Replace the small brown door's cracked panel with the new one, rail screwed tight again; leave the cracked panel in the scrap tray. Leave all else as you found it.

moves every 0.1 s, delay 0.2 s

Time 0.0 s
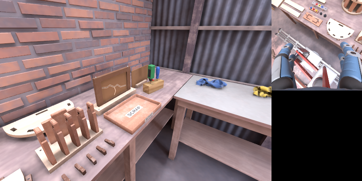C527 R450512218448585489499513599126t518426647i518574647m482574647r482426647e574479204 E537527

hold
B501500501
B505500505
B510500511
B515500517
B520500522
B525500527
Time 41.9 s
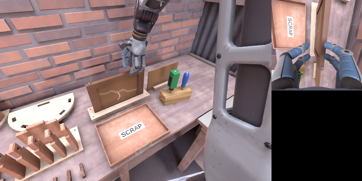C541 R489581379475597502444484581040t519472646i518528647m482528646r482472646e530478295 E488541

R481516498498504503500
R492521499
R498522500
R501515499
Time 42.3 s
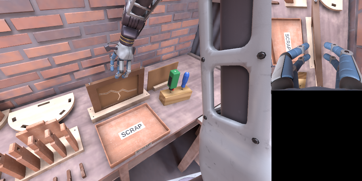C541 R475586377468595498453486587040t519472646i518528647m482528646r482472646e525481299 E488541

hold
hold
hold
R498501502500499501500t500501500i500498500m500499500r500501500
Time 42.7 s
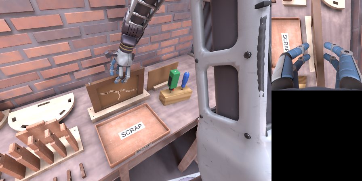C541 R475592377468595498453486587040t519472646i518528647m482528646r482472646e524482302 E488541

R496502503499499501500t500504500i500495500m500496500r500504500
Ri500495500
Rt500504500i500495500m500496500r500504500
Rt500504500i500495500m500496500r500504500
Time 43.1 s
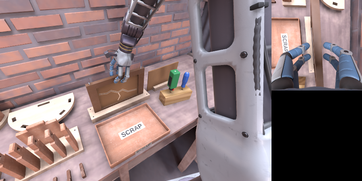C541 R474593377467594497453487587035t519475646i518525647m482526646r482474646e523483303 E488541

Rt500504500i500495500m500496500r500504500
Rt500504500i500495500m500496500r500504500
Rt500504500i500495500m500496500r500504500
Rt500504500i500495499m500496500r500504500
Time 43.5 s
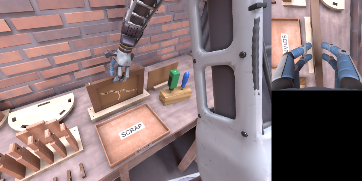C541 R474593377467594497453487587024t519480646i518520647m482521646r482479646e523483303 E488541

Rt500504500i500494499m500496500r500504500
Rt500499500i500499499m500496500r500504500
Rm500496500r500499500
Rt500506498i500491497m500493497r500507497
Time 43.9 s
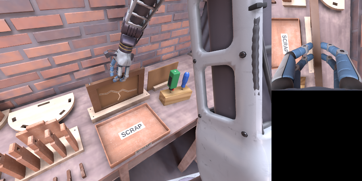C541 R474593377467594497453487587018t519483646i518517647m482517646r482483646e523483303 E488541

Rt500517494i500476490m500478490r500523490
R500496500t500526487i500465480m500466480r500536480
R500491500t500527486i500463478m500464478r500538478
R500487500r500536479
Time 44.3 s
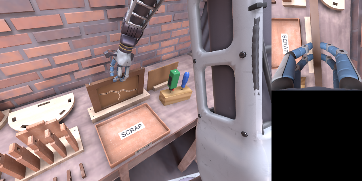C541 R474593377467594496453487587015t519484646i518514646m482515646r482484646e523483303 E488541

R500488501i500463478
R500492501
R500497500
hold
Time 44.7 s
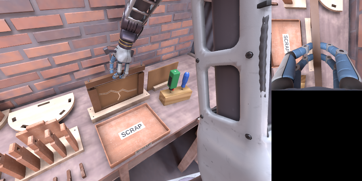C541 R474588377467594497453487587014t519485646i518514646m482514645r482485646e524482302 E488541

hold
R498491503
R496485508
R490493517
R485510525
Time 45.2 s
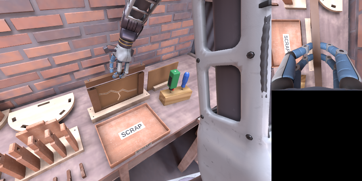C541 R473587378467594496453487587014t519485646i518514646m482514645r482485646e524482301 E488541

R482526530
R483536530
R484543527
R486545523500499500500
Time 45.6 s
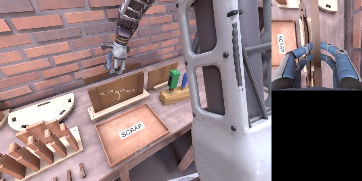C541 R468589387467594496453487587014t519485646i518514646m482514645r482485646e520488310 E488541

R488548520
R491550517
R493551512
R494551510
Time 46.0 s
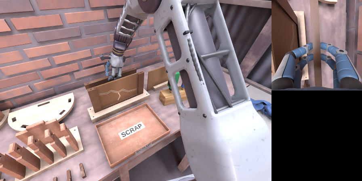C541 R462609397468594495452488587014t519485646i518514646m482514645r482485646e514501324 E488541

R496547506
R498539504500500499500
R499528502
R500520500
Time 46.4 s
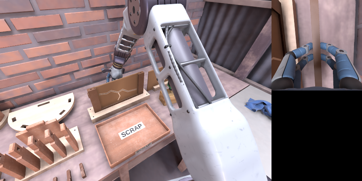C541 R459630401467594495452488587014t519485646i518514646m482514645r482485646e509513334 E488541

R500513499
R500510500
R500506500t500526486i500463477m500465480
hold
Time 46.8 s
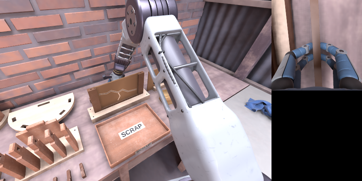C541 R459640402468595495451488587014t519485646i518514646m482514645r482485646e507519337 E488541

hold
hold
Rt500514494i500480491m500481492r500520492
R500499500t500500501i500499500m500499500r500501500
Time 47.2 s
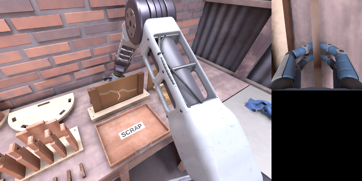C541 R459642402468595495452488587013t519485646i518514646m482514645r482485646e507520338 E488541

Rt500499500i500501500m500501500r500499500
R500499500
Rt500500499m500500499r500500499
Rt500500499i500500499m500500499
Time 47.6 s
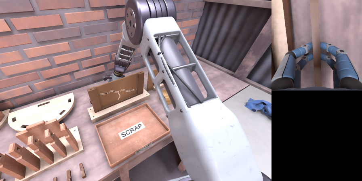C541 R459641402468595495452488587017t519483647i518516646m482516646r482483647e507520338 E488541

Rt500496500i500504500m500504500r500496500
Rt500491500i500510500m500510500r500491500
Ri500510501m500509501
Rt500496500i500506500r500495500
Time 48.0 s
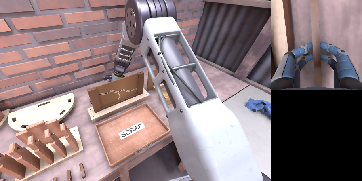C541 R459641402468595495452488587020t519481646i518517646m482518646r482482646e507520338 E488541

Ri500502500
hold
R500498500
R500488500
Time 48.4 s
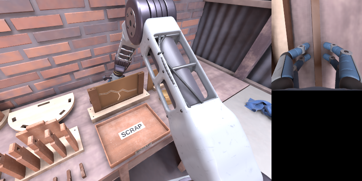C541 R459641402468595495452488587036t519474646i518526646m482526646r482474646e507520338 E488541

R500476500t500501500i500499500m500499500r500501500
R500463499501500499500t500504500i500496500m500495500r500504500
R501454498501500497500
R502448495501500494500t500504500i500496500r500504500
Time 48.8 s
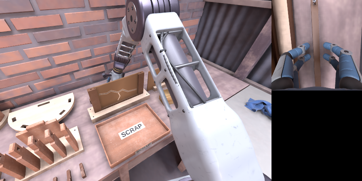C541 R459634402468595495452488587035t519474646i518526646m482526646r482474646e508517336 E488541

R504447493501500492500t500506499i500491498m500491498r500509498
R506447488501500491500t500500501i500500501m500499500r500500501
R508449484501500491500t500502499i500496499m500495499r500504499
R511452478501499490500t500498501i500503501m500503501r500497501
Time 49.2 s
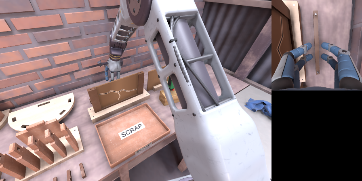C541 R460613400477597497450491586022t519481646i518519646m482518646r482481645e509506327 E488541

R514456474501499490500
R517463469501500491500
R519473465501500492500
R518489468501500494500
